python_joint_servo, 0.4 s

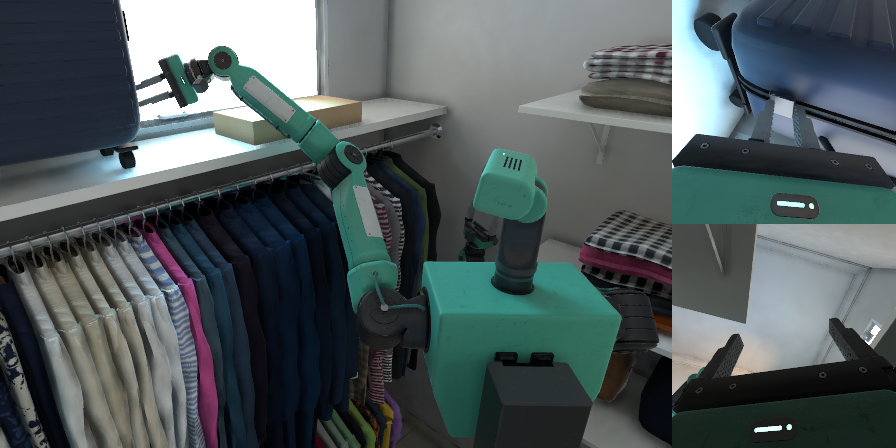R joints 44 -17 11 57 164 -84 110, 714 -141 502, -5 -7 100, 93 36 8, 110. L joints 126 10 54 58 49 60 107, 361 802 933, -27 91 -31, -10 29 95, 24. Torso joints 876. Camera -723 319 1096, 91 2 -41, 2 -100 -1
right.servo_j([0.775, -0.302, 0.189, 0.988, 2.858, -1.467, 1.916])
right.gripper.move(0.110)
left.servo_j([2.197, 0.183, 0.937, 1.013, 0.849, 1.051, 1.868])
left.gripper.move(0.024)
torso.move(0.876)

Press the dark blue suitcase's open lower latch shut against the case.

right.servo_j([0.775, -0.303, 0.188, 0.986, 2.857, -1.467, 1.915])
left.servo_j([2.182, 0.224, 0.960, 1.025, 0.863, 1.019, 1.859])
left.gripper.move(0.019)
torso.move(0.875)
